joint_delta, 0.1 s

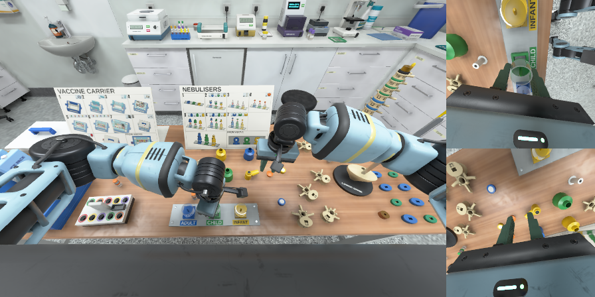R joints 95 39 -80 112 78 -93 77, 446 -155 152, 0 2 -100, 10 99 2, 28. L joints 95 20 -99 116 -111 84 -9, 339 31 74, -1 0 -100, -95 31 0, 41. Torso joints 445. Base. Head 0 50. Camera 168 0 593, 64 0 -77, 0 -100 0

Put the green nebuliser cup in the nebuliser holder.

L487498490488482489496496 B500500500
